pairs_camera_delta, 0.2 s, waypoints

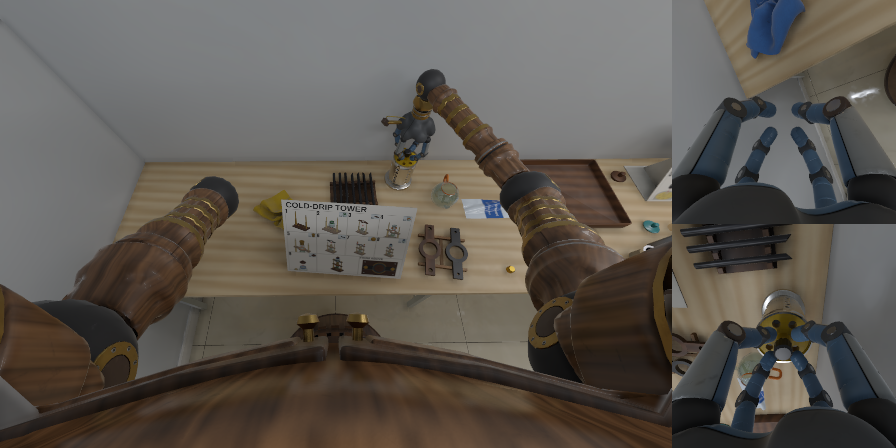R 277 -279 1008, 0 45 89, 74 -60 30, 36, tips 0 -28 179, 28 0 178, 0 28 179, -28 0 179. L -615 249 701, -32 7 94, 92 -22 33, 38, tips 0 29 179, 29 0 179, 0 -29 179, -29 0 179. Base. Camera 951, 0 -45 -89

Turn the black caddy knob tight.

R: position x=+1 y=-1 z=-2 rotation rx=-0.1 ry=-10.8 rz=-21.4 grip=+1 thumb thumb_x=+0 thumb_y=+0 thumb_z=+0 index index_x=+1 index_y=+0 index_z=+0 middle middle_x=+0 middle_y=+0 middle_z=+0 ring ring_x=+0 ring_y=+0 ring_z=+1 | L: position x=+0 y=+0 z=+0 rotation rx=+0.0 ry=-0.1 rz=+0.0 thumb thumb_x=+0 thumb_y=+0 thumb_z=+0 index index_x=+0 index_y=+0 index_z=+0 middle middle_x=+0 middle_y=+0 middle_z=+0 ring ring_x=+0 ring_y=+0 ring_z=+0
